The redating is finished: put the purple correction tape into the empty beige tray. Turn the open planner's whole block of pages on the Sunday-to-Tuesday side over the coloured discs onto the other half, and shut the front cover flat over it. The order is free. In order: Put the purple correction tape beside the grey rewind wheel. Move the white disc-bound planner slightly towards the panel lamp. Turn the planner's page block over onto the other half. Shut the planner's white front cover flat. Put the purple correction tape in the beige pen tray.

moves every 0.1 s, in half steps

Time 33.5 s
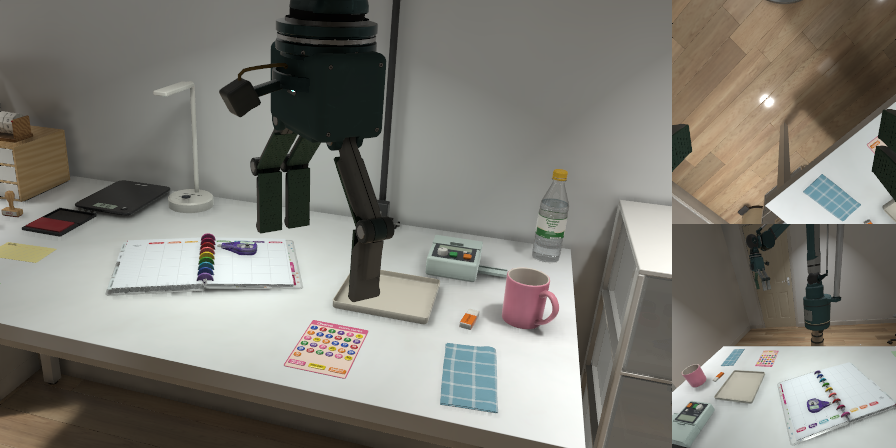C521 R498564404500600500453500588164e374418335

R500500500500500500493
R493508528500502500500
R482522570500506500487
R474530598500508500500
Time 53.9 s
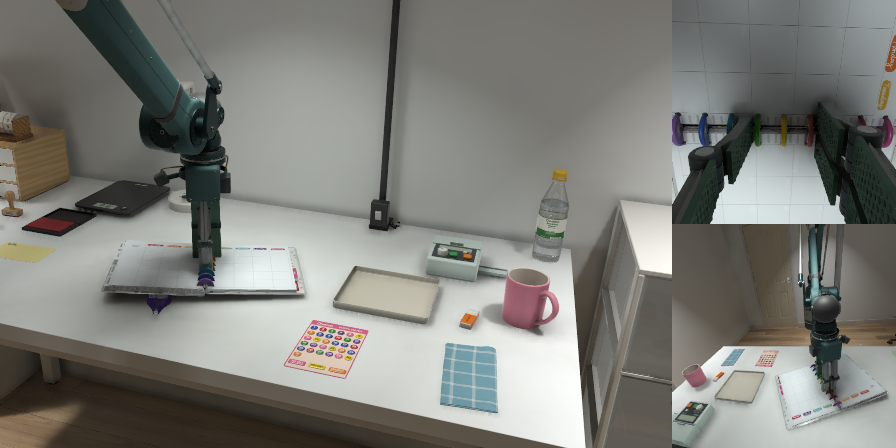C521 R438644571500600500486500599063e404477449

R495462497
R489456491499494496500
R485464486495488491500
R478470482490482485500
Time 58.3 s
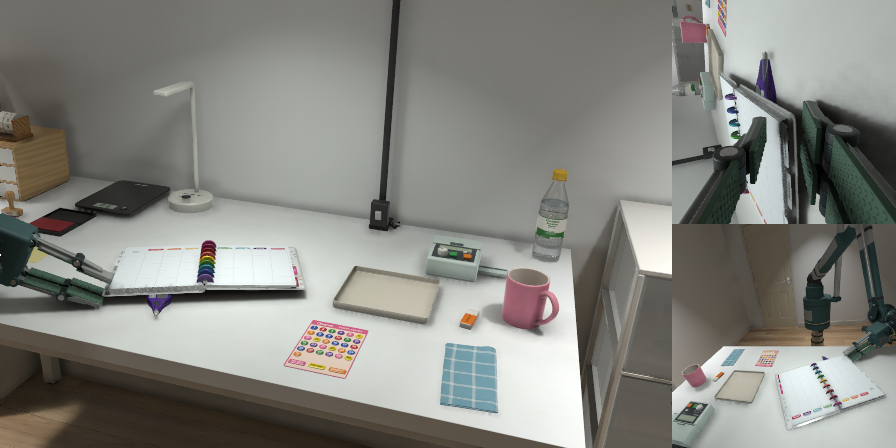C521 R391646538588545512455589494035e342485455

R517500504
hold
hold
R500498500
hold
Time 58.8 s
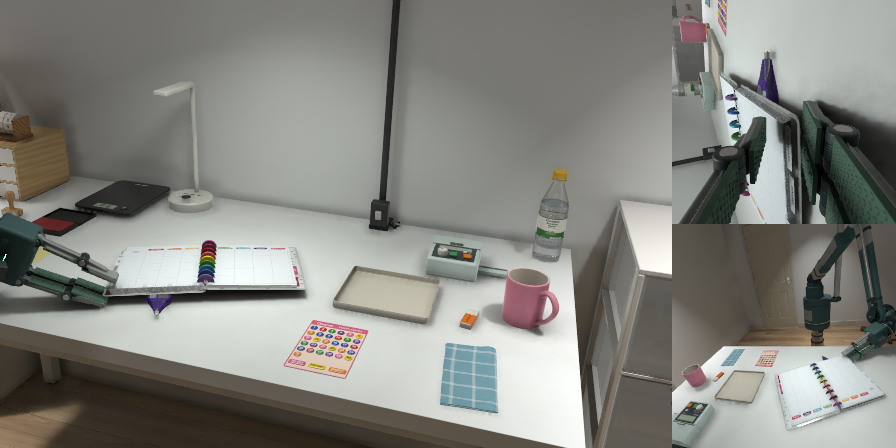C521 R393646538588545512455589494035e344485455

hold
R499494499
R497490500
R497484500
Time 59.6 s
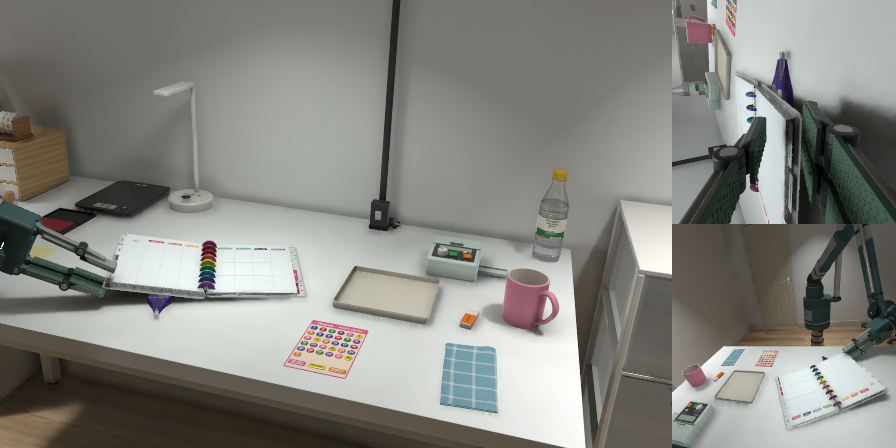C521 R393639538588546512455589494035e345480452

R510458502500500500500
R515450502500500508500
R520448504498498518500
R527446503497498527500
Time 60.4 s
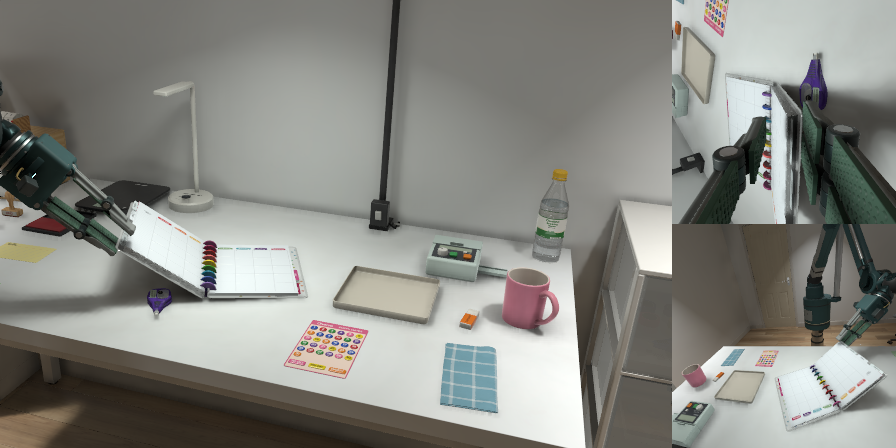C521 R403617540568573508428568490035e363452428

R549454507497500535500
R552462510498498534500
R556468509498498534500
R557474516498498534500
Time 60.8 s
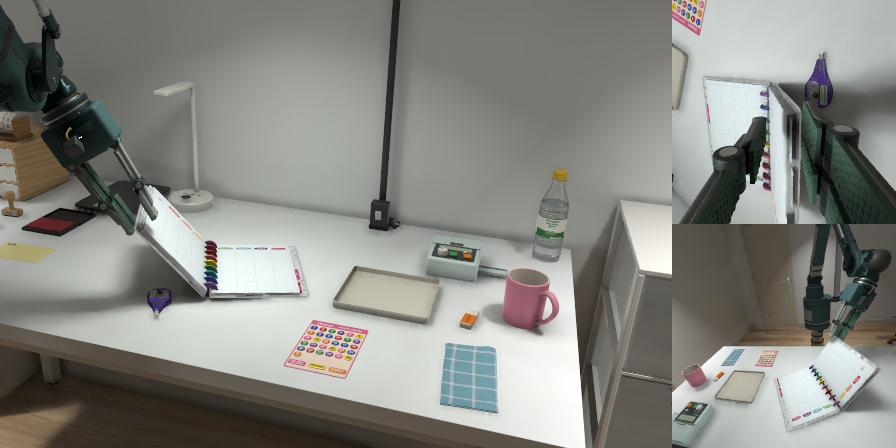C521 R414609542545589505412545488035e376443417

R560478519497500532500
R559482525497500530500
R559486525497500527494
R558490523499500525500
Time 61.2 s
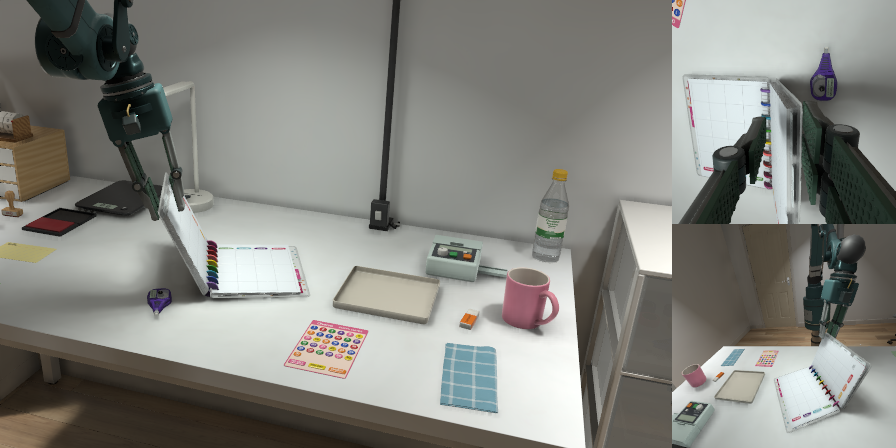C521 R427604546522598502403522486035e387443416

R557496525499500525489
R554500524499500525500
R552504523499500525485
R550504520497500527500
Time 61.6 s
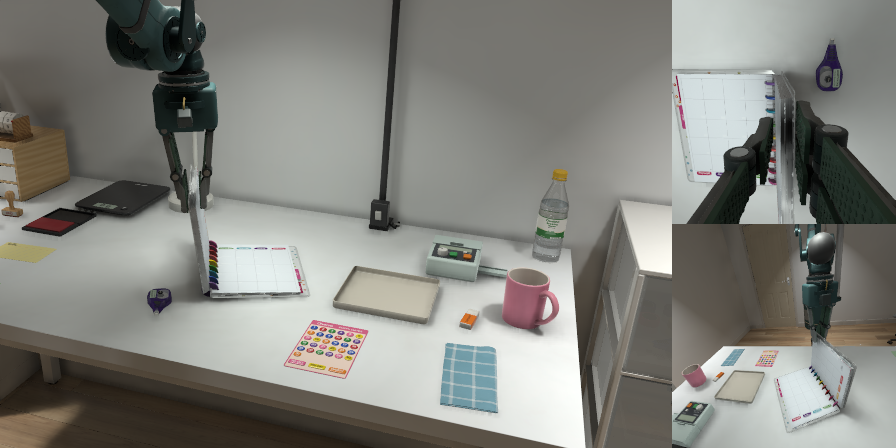C521 R439603551501600500401501486020e399448421

R547504520498502528500
R542504514508502530500
R538504506520504528500
R541506504522506528500
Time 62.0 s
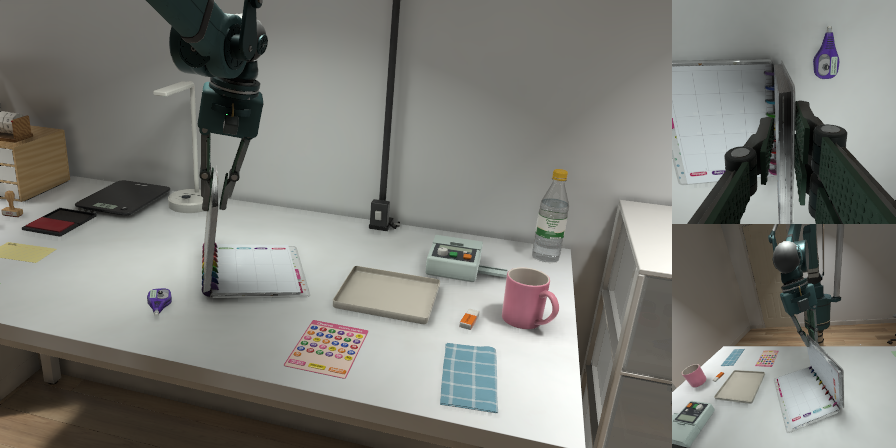C521 R448604554479598505403480487020e410453423

R545512505521506530503
R549516504520508528500
R547518504520510525505
R545522505521510521500
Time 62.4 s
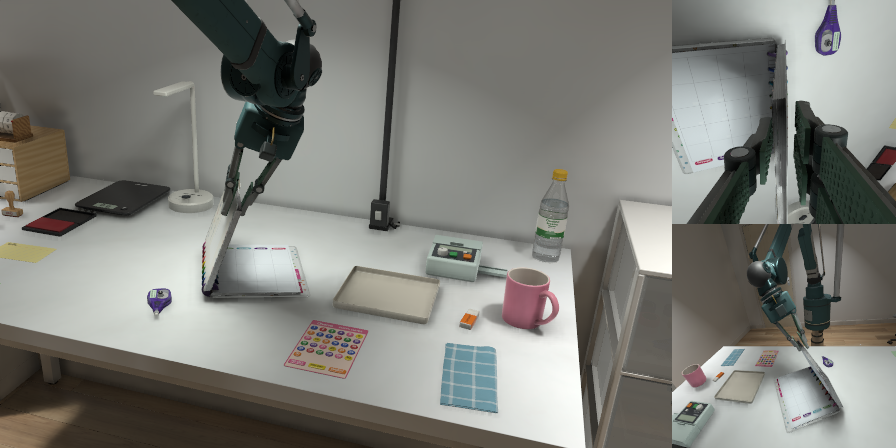C521 R458607555460589522408462488024e422457422

R545524505522510518503
R541524504519510515500
R538526504519510515503
R535530503515510514500
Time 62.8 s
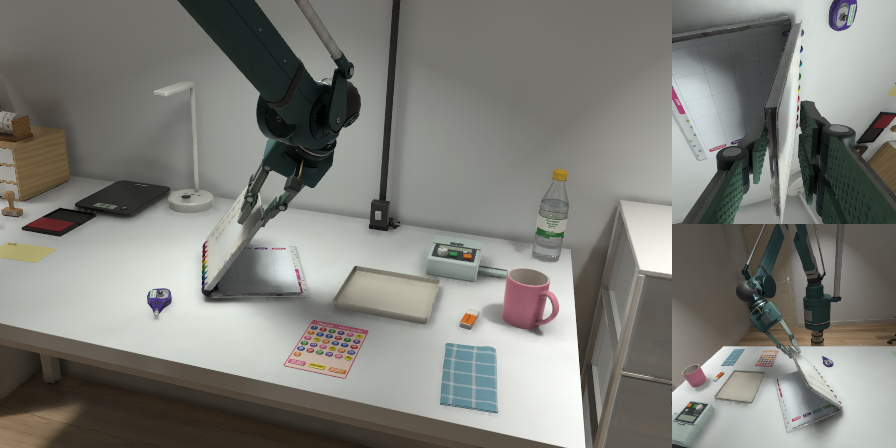C521 R468613556451578538413452488031e433462422

R535532503509508513500
R532536506503502513500
R531538505498500513506
R525538504497500511500
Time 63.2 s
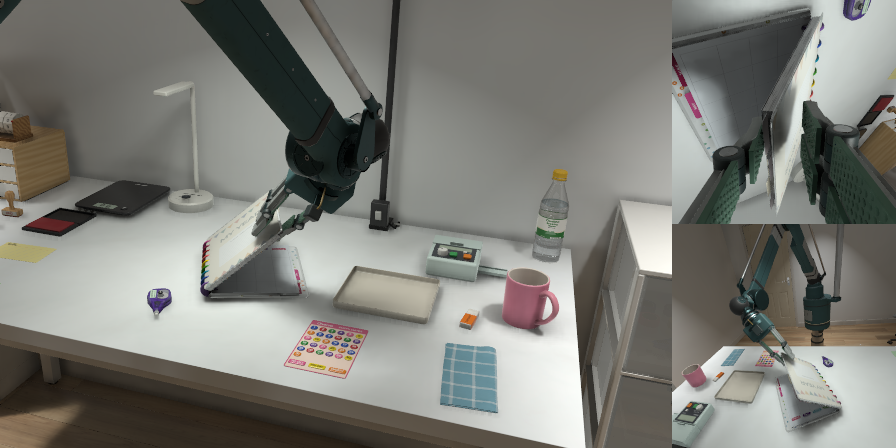C521 R475620557445571543418444489037e442472426

R522538504498500510504
R521540503498500507500
R520542501498500507505
R515544502498500507500
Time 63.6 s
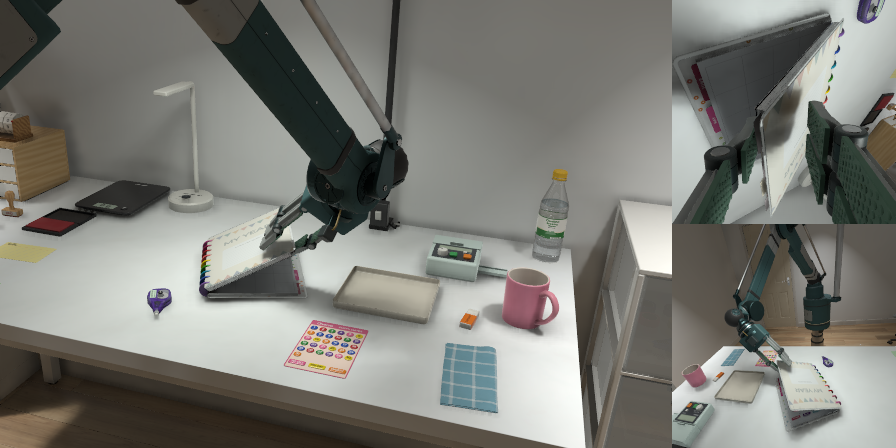C521 R480629557440568542422438489047e449482430

R514546504498500507503
R507538502498500504500
R503528500500500503503
R500520500500500503500
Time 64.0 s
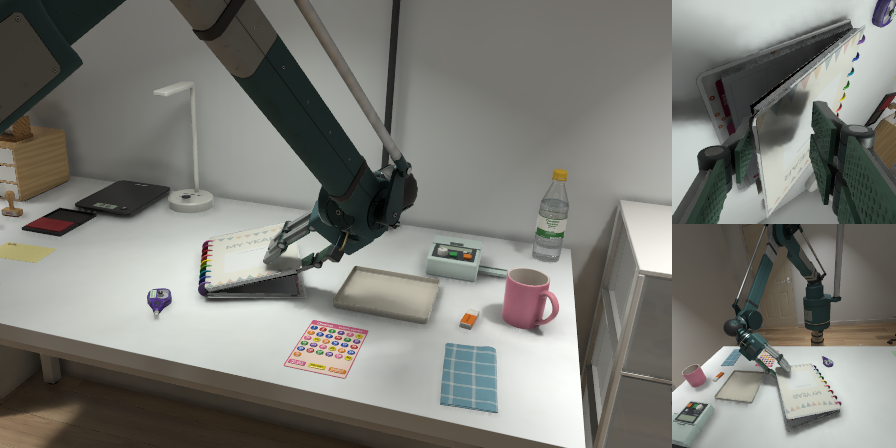C521 R482638558437565542425434490054e454490433

R503518500
R500512500499500501500
R501510501
R507506502
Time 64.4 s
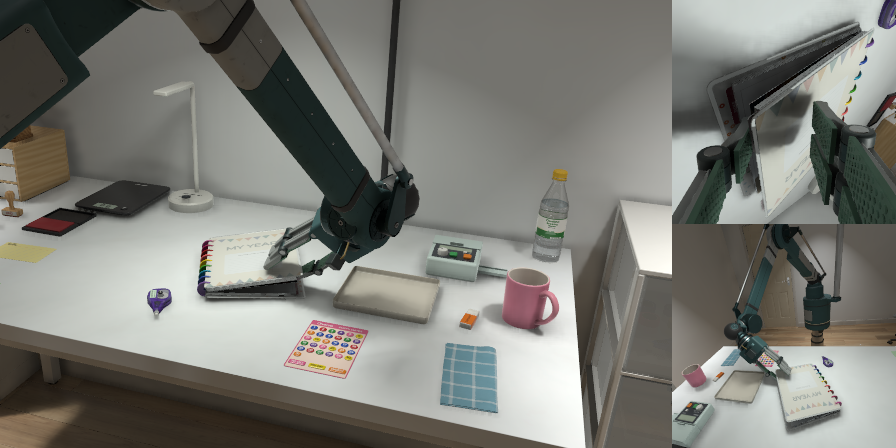C521 R482641558436564542426433490054e455493434

R513500502
R517498501
R518498502
R518498502
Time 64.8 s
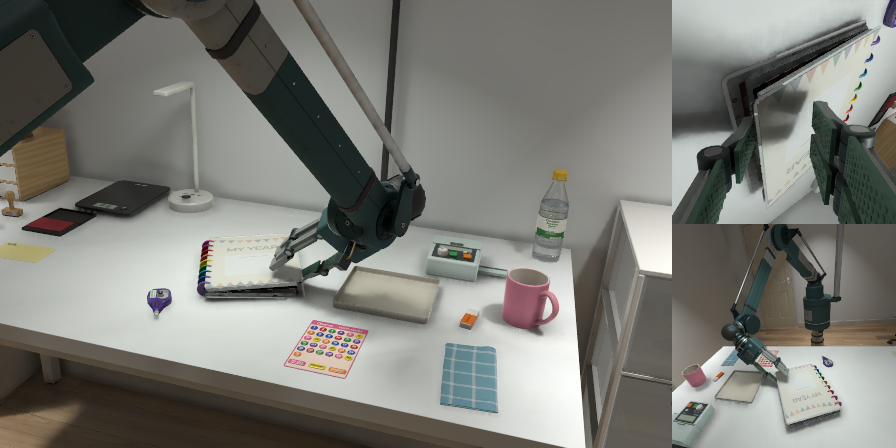C521 R486641558436565541426433490054e456495434

R518498502
R521498503
R521494503
R520484504
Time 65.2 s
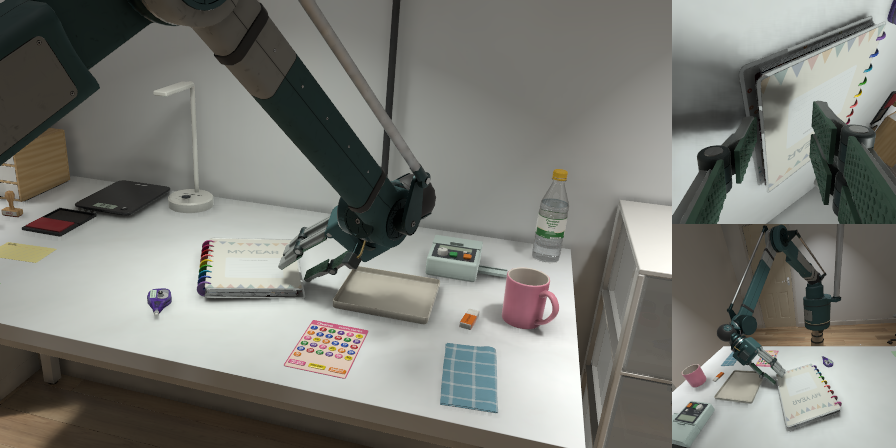C521 R490641559436565541426433490054e458497434

R517478504
R510486502
hold
R500500500
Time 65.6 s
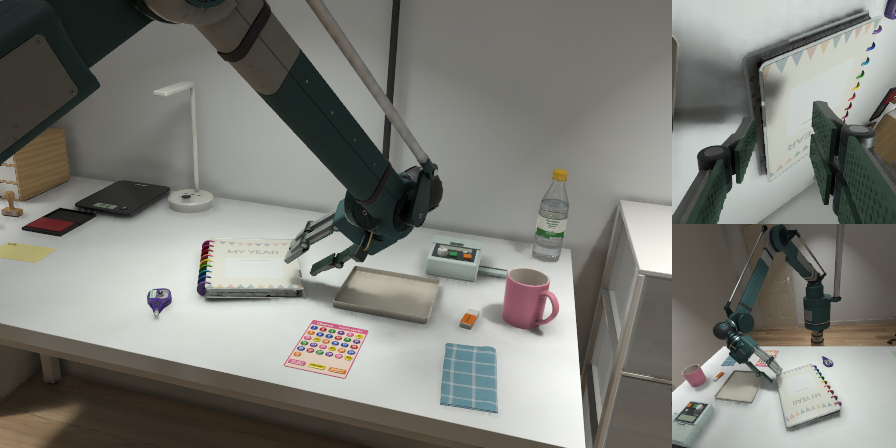C521 R493638559436565541426433490054e459496433

hold
R500496500
R496474498499498496500
R488452495495498491511
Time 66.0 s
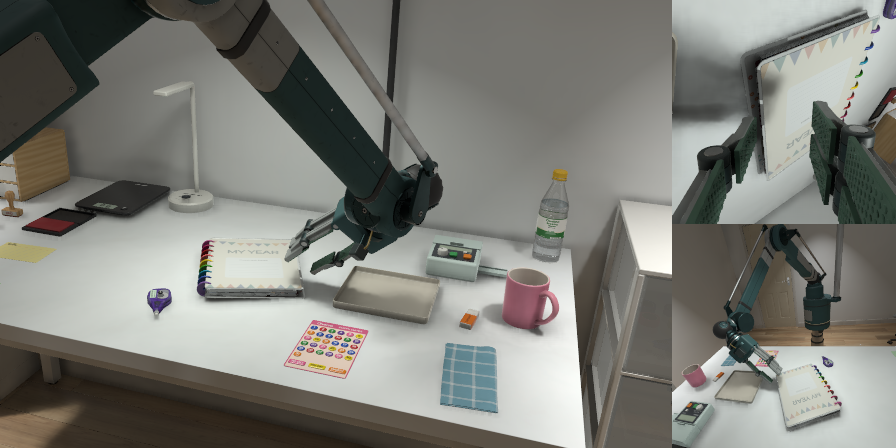C521 R492635559436565541426434490054e458494433

R465448488491496484500
R444460485490494477523
R426468480487494474500
R415476477486494472508
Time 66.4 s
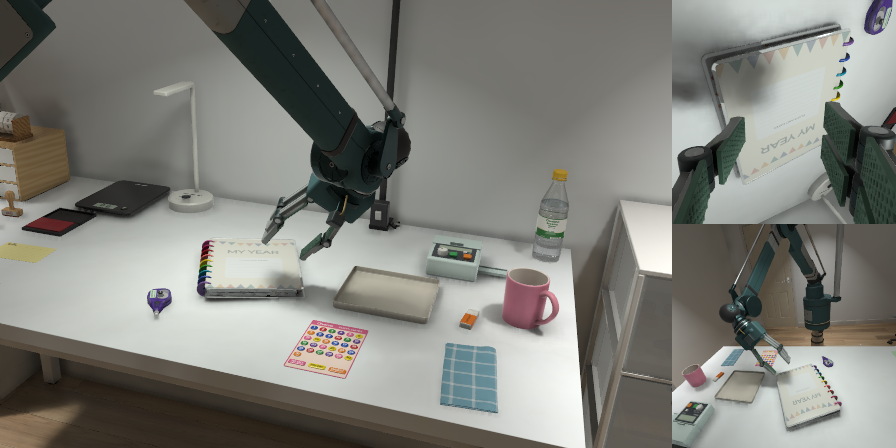C521 R481626556446577533417445492077e445477429

R408484475486492472500
R407492473486492472500
R407500473485492471500
R407502473485492471500
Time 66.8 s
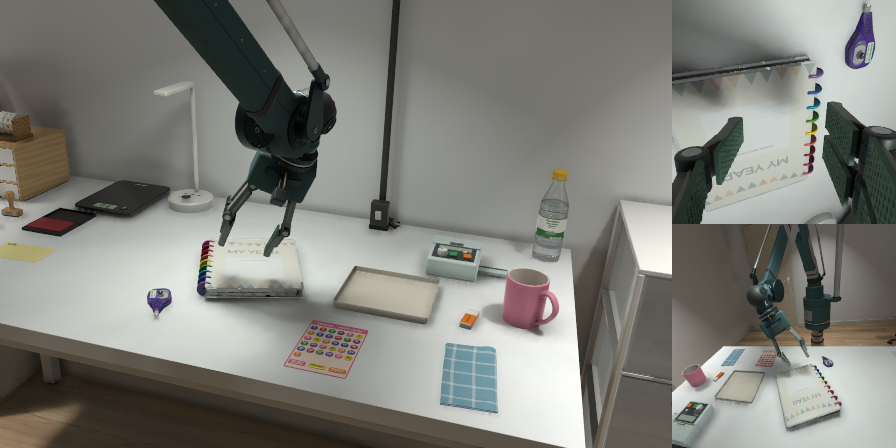C521 R460624550463590522407464492080e426462426

R407504473485492474500
R407506473485492474500
R405508475483492472500
R404508473483494472500
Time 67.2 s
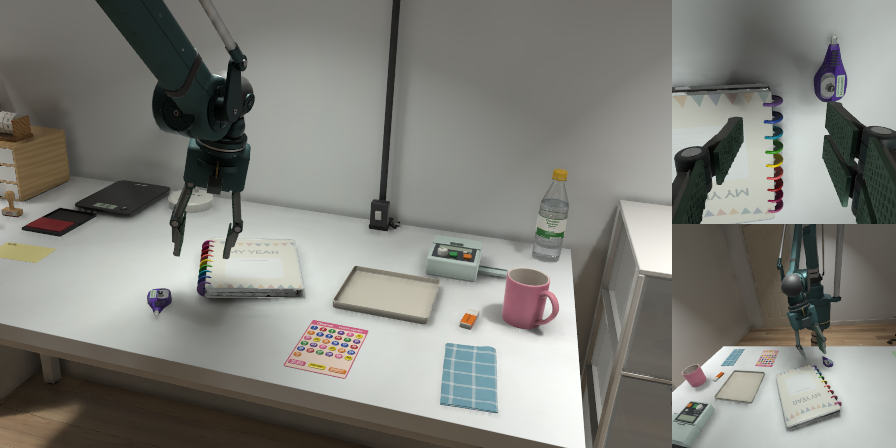C521 R439625545483598510402484490080e408454425

R404506473485494474500
R412506476486492475500
R447504486491494484500
R483502496
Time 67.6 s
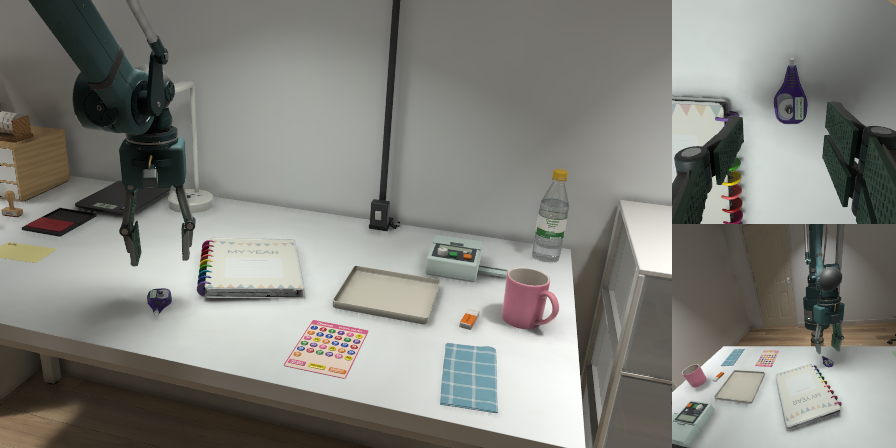C521 R422627540502600501401502486080e394450425

hold
R501500501
R501500499
hold
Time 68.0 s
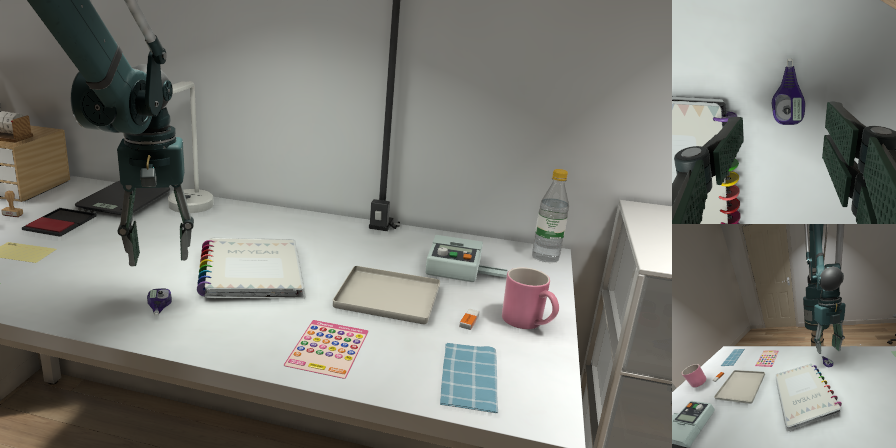C521 R422627540501600500401501486080e394451425

hold
R501502499
hold
hold
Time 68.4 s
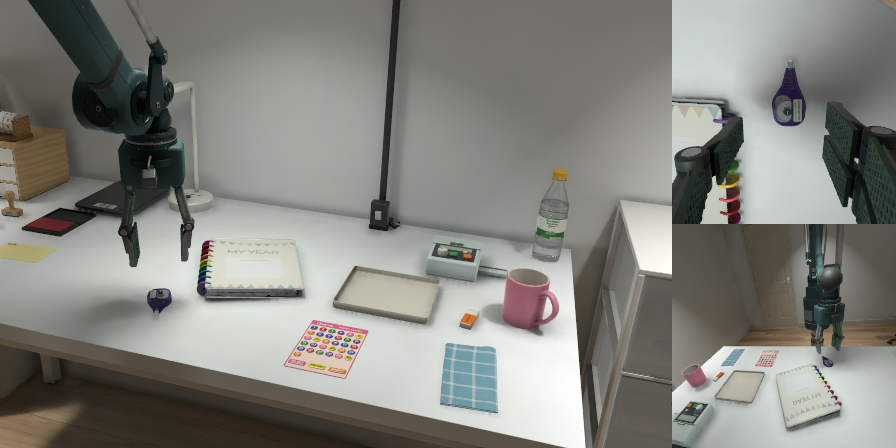C521 R422627540500600500401500486080e394451425

hold
R496534501500498500497
R492566500500496500494
R494572500499496501500
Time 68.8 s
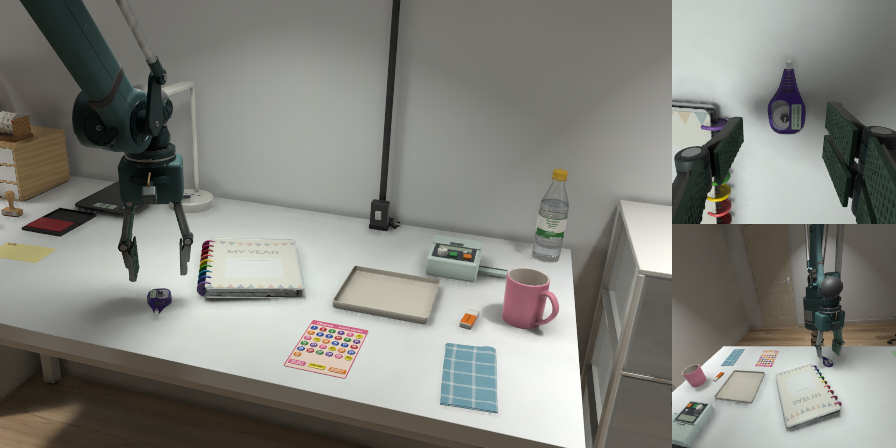C521 R421636540500600500401500484080e395454429

R497560497
R497556500
R497546500
R500526500
